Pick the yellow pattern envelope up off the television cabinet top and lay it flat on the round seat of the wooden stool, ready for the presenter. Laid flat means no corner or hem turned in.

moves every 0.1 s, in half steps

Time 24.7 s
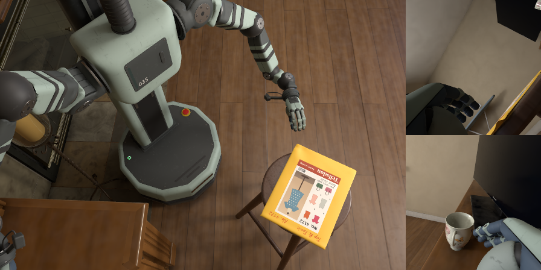C564 R394691246560577477469495405081t513489603i518589604m503590605r490590602e398620330 L560784393510556418494583555047t512491604i518431605m503431605r489430602e523728473

L493464528512502501500
L494470521509500502500
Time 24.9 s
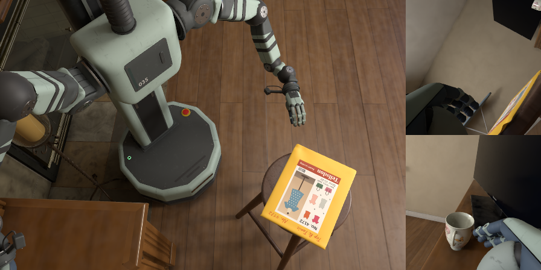C564 R394691246560577477469495405081t513489603i518589604m503590605r490590602e398621330 L559780396509559420493580559048t512491604i518431605m503431605r489430602e525722478

L497482513
L499494504503500500500
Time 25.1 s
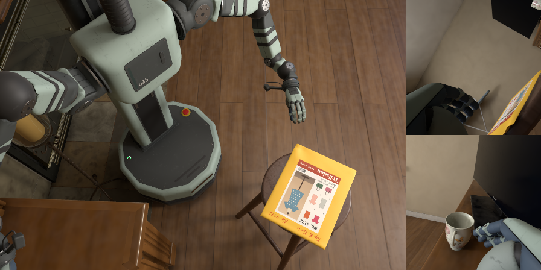C564 R394691246560577477469495405081t513489603i518589604m503590605r490590602e398621330 L559778397509561421493579561048t512491604i518431605m503431605r489430602e527718480

hold
hold
